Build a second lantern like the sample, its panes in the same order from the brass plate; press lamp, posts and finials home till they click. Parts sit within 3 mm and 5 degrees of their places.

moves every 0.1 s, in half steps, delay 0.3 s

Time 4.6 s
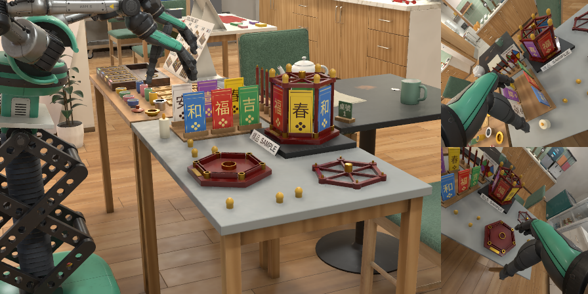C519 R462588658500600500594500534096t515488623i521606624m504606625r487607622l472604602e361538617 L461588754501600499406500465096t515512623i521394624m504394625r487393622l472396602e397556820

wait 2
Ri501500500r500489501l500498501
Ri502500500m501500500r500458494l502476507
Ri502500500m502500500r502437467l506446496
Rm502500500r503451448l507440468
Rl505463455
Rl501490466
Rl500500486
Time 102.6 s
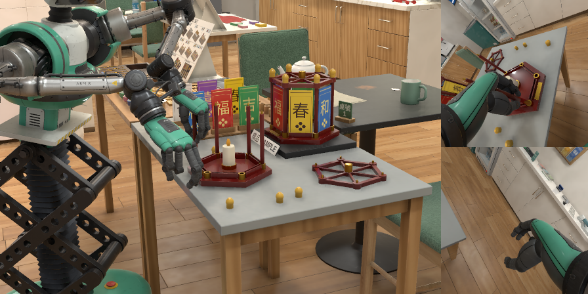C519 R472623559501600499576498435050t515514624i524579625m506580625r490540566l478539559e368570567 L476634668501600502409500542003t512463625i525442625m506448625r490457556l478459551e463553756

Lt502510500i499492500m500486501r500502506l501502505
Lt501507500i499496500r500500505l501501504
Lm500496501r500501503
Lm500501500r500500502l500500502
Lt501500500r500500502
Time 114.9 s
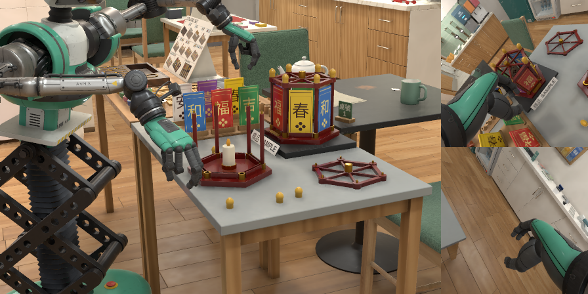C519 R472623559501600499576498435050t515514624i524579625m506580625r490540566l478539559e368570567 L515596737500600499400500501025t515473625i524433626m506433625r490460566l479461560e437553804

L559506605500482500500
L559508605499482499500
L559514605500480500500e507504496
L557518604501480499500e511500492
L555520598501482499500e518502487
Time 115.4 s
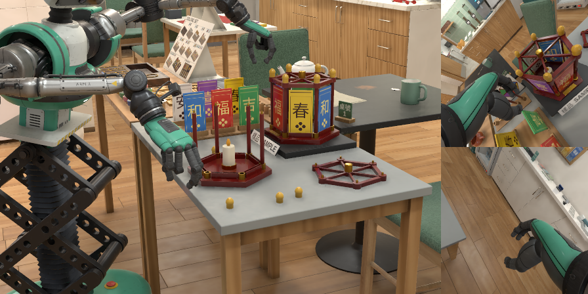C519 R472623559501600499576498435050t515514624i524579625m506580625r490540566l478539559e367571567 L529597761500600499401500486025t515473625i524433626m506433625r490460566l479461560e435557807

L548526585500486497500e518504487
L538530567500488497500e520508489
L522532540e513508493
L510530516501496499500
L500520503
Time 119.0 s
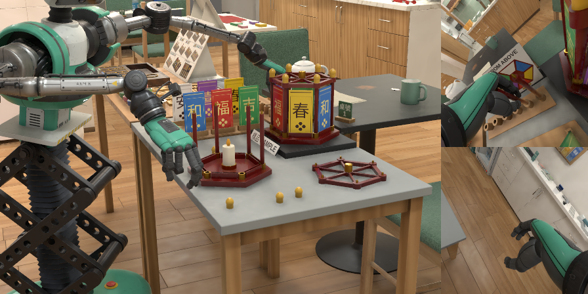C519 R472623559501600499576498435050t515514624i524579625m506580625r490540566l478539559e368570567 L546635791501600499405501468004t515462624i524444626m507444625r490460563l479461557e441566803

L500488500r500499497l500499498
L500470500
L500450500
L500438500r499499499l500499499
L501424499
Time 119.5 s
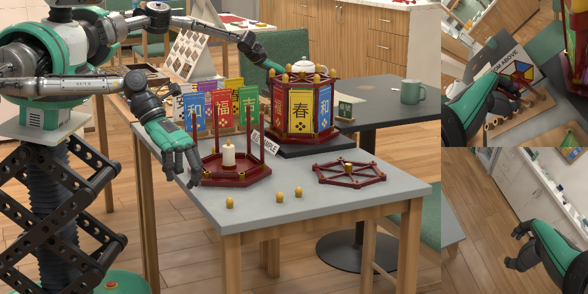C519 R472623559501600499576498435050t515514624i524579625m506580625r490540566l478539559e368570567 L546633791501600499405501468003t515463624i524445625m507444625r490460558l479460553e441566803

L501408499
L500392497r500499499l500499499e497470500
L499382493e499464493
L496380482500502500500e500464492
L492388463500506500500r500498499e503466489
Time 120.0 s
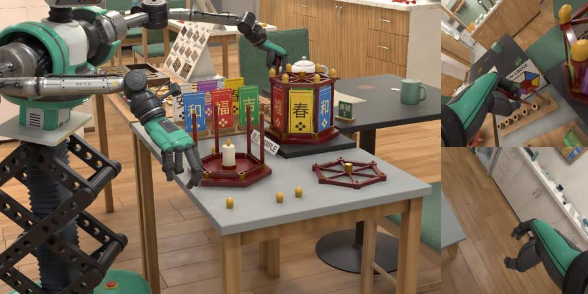C519 R472623559501600499576498435050t515514624i524579625m506580625r490540566l478539559e368570567 L546615791501600499405501468003t515463624i524445625m507444625r490459557l478459552e439563804

L488394445499508501500
L483406426501510501500
L478420412501512501500
L476432402500514500500
L475448395499516501500e507470479
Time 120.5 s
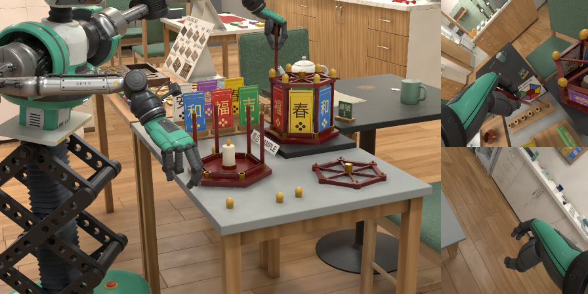C519 R472623559501600499576498435050t515514624i524579625m506580625r490540566l478539559e368570567 L544590784502600499404501471003t515462624i524445625m507444625r490457556l478458551e439554803

L474458388499518501500e513468473
L472468384499516501500e514472472
L472476384500516500500e517476469
L472486384500516500500e519480468
L471492382500518500500e520480463
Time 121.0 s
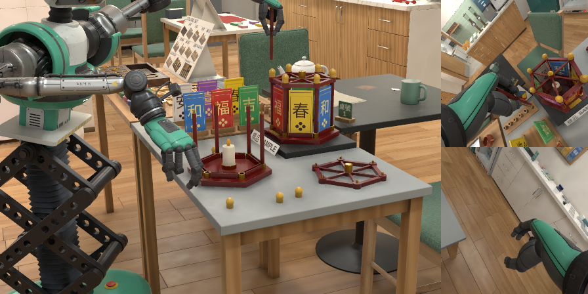C519 R472623559501600499576498435050t515514624i524579625m506580625r490540566l478539559e368570567 L537573757501600499401501485003t515462624i524445625m507444625r490457555l478458551e441547797

L471496382499518501500e521478459
L471500382499518501500
L471504382499518501500
L471510382500518500500
L471516382500516500500e524488445
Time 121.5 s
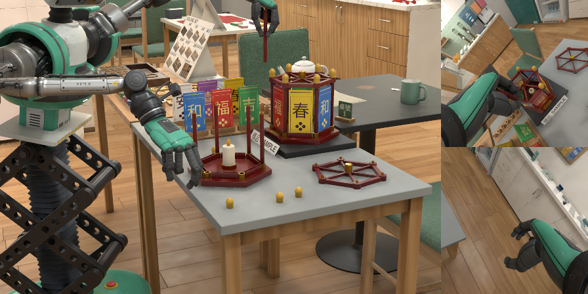C519 R472623559501600499576498435050t515514624i524579625m506580625r490540566l478539559e368570567 L530570730501600499400501498003t515462624i524445625m507444625r490457555l478458551e446541789

L471518382499516499500e522486442
L472522384497516500500t502491497e522490439
L472524387499518501500e524498436
L472530387500518500500e523500432
L471534388500516500500e520502429
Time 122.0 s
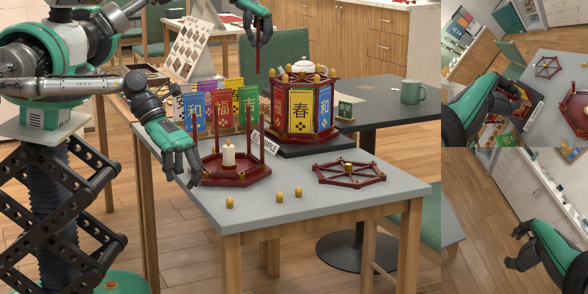C519 R472623559501600499576498435050t515514624i524579625m506580625r490540566l478539559e368570567 L522574698500600499401500514003t515462624i524445625m507444625r490457555l478458551e452538775

L471540388499516499500e520508427
L474544391497516500500e519514425
L474550394499516499500e516520428
L475558398500514500500e512522424
L475566404499514499500e510528431
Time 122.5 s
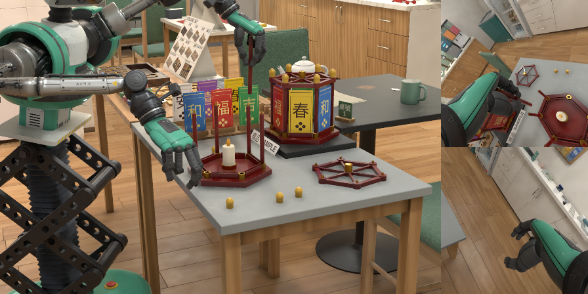C519 R472623559501600499576498435050t515514624i524579625m506580625r490540566l478539559e368570567 L515582670500600499404500528003t515462624i524444625m507444625r490457555l478458551e457538758

L478578412499512499500e509534432
L482590431499510499500e510542445
L488604453500508500500e510542459
L494606477
L499598493
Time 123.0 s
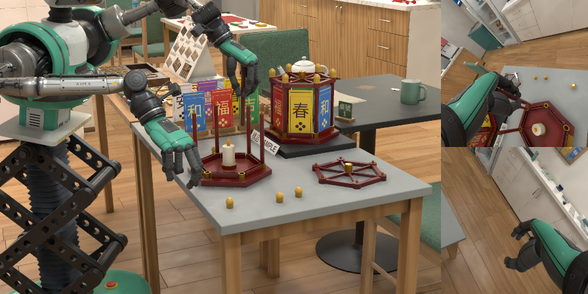C519 R472623559501600499576498435050t515514624i524579625m506580625r490540566l478539559e368570567 L509599645499600499408500539003t515462624i524444625m507444625r490457555l478458551e460544739

L500576500
L499554501
L499530501499500499500
L499514501
hold
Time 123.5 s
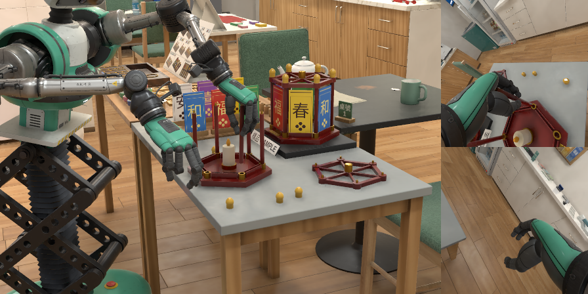C519 R472623559501600499576498435050t515514624i524579625m506580625r490540566l478539559e368571567 L508622641499600499409499542003t515462624i524444625m507444625r490457555l478458551e462555732

hold
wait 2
L501502501
L501508504
L501510504
L500508503e499498499
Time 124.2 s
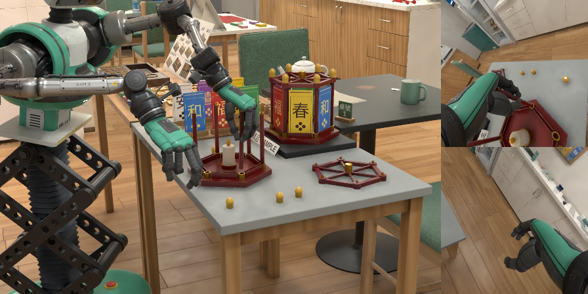C519 R472623559501600499576498435050t515514624i524579625m506580625r490540566l478539559e368571567 L507625641500600499409500542003t515462624i524444625m507444625r490457555l478458551e463557732

L500506500
L499506499
L497512500
L500512500
L500512500501500499500
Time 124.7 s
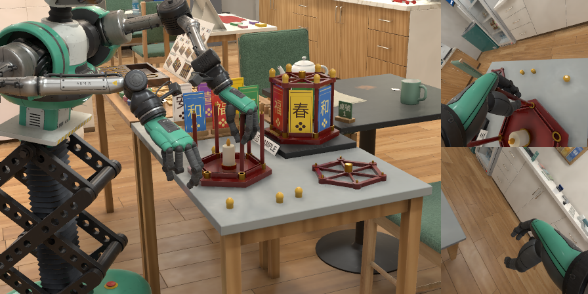C519 R472623559501600499576498435050t515514624i524579625m506580625r490540566l478539559e368570567 L508627641500600499409500542003t515462624i524444625m507444625r490457555l478458551e463557732

L500508500504500499500
L499504501
hold
hold
hold
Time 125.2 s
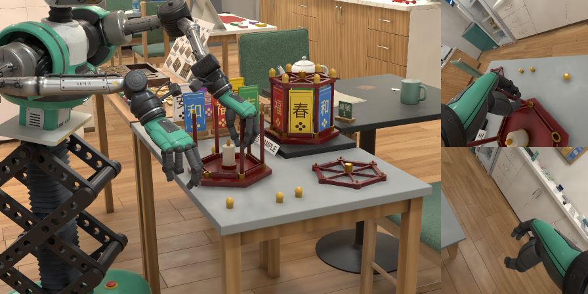C519 R472623559501600499576498435050t515514624i524579625m506580625r490540566l478539559e368570567 L508630641500600500409500542003t515462624i524444625m507444625r490457555l478458551e463558731

L500506500
L499514499
L497520500
L500518500
L500520500
L499526501
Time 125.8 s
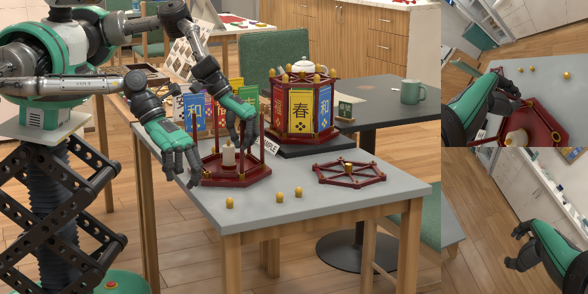C519 R472623559501600499576498435050t515514624i524579625m506580625r490540566l478539559e368570567 L508631641500600501409500542003t515462624i524444625m507444625r490457555l478458551e463559731

L499526501
L500526503
L500526503
L501520501t499491497
hold
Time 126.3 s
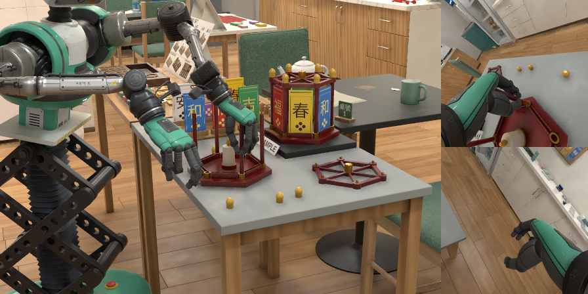C519 R472623559501600499576498435050t515514624i524579625m506580625r490540566l478539559e368570567 L508634641501600500409500542003t516463624i524445625m507444625r490457555l478458551e463561730

hold
L501510501t500485495i498505498m499505498r500501501e499496499
L501500501t501479492i498508497m499508496
L503494503
L503488503i498509497r500499500
L503488503m500509496
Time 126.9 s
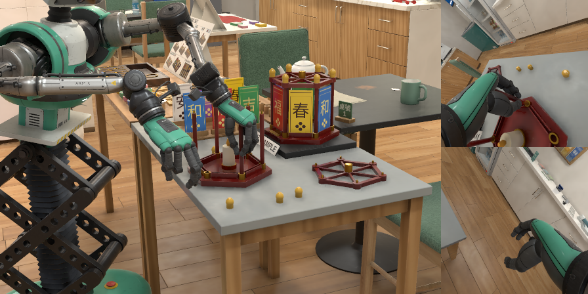C519 R472623559501600499576498435050t515514624i524579625m506580625r490540566l478539559e368570567 L507635641501600500409500542003t516463624i524446625m506445624r490457556l478458551e463561730

hold
hold
Lt500490497i499505498m499505498
Lt499500500i500501500m499500500
Lt500501500i500499500m500499500
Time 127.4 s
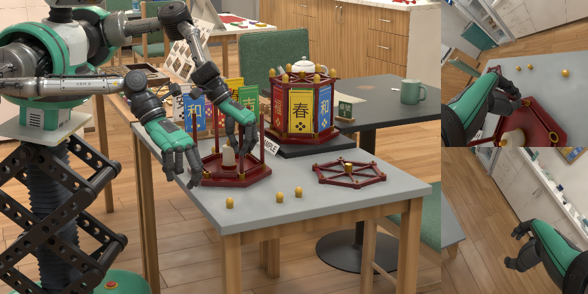C519 R472623559501600499576498435050t515514624i524579625m506580625r490540566l478539559e368570567 L507635641500600501409499542002t517462624i524446625m507445625r490457556l478458551e463560730

Lt500501500i500498500m500498500
Lt500501499i500498499m500498499
Lt500502499i500497499m500497499
Lt499509500i501489500m500492500r500502503l501502502
Li499490500r500501503l500501503
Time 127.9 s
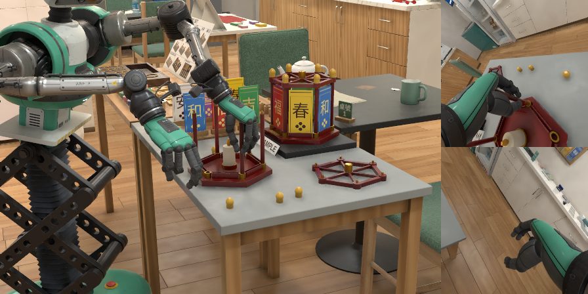C519 R472623559501600499576498435050t515514624i524579625m506580625r490540566l478539559e368570567 L508633641500600501409500542006t517464625i524444626m506443626r490457556l478458551e463560730

Lt499505500r500502506l501502506
Li499498500m500498500l500501504
Lt499500500r500500504
Lr500500502l500500502
Lr500500502
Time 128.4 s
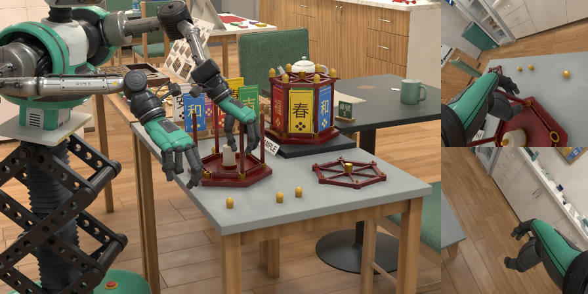C519 R472623559501600499576498435050t515514624i524579625m506580625r490540566l478539559e368570567 L508634641500600501409500542024t516473624i524434625m506435625r490459561l479460556e463560730

hold
Lr500500502l500500501
L500496500r500501501
L500480500
L500458500l501500501
L500430500
L500408500e493458507
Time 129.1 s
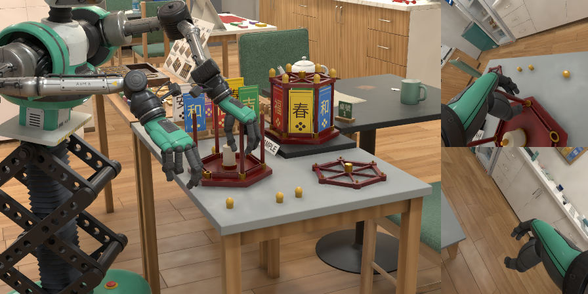C519 R472623559501600499576498435050t515514624i524579625m506580625r490540566l478539559e368570567 L508633641500600501409500542024t515473624i524433625m506434625r490460566l478460559e463560730

L500398500e489450508
L500400503
L501414507
L507430518500498500500
L512442544500494500500
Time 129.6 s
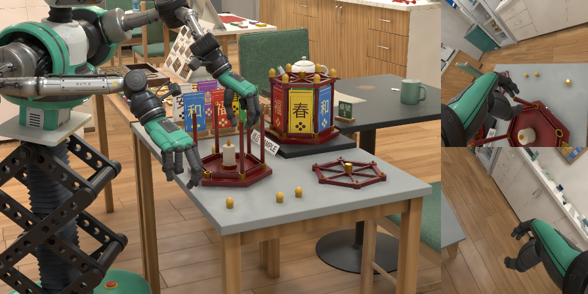C519 R472623559501600499576498435050t515514624i524579625m506580625r490540566l478539559e368570567 L508614641500600500409500542024t515473624i524433625m506434625r490460566l479460560e462552732

L521448569500492500500e497472557
L528454593500490500500e497476576
L531462605500488500500e494480582
L532468612501488501500e491486585
L532474612501488501500e488490582
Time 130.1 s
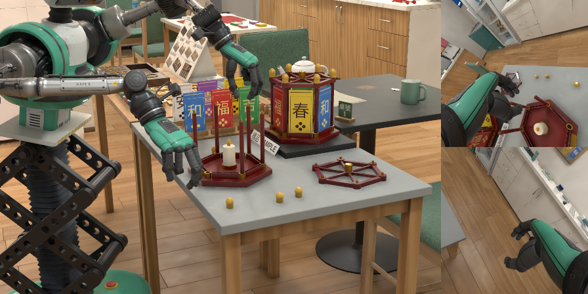C519 R472623559501600499576498435050t515514624i524579625m506580625r490540566l478539559e368570567 L511597651501600500408501538024t515473624i524433625m506434625r490460566l479460560e460545740

L535476612500488500500e485496582
L533480613500488500500e483500579
L533486613500488500500e481506575
L533488613499488501500e478508572
L533490613500488500500
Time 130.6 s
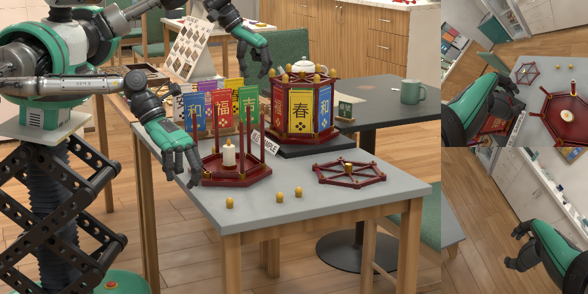C519 R472623559501600499576498435050t515514624i524579625m506580625r490540566l478539559e368570567 L519590679501600500404501528024t515473624i524433625m506434625r490460566l479460560e458541761

L533490616501488501500
L532494615501488501500
L533496613500486500500e474514554
L533500613500486500500e474514548
L535500615500488500500e476516544
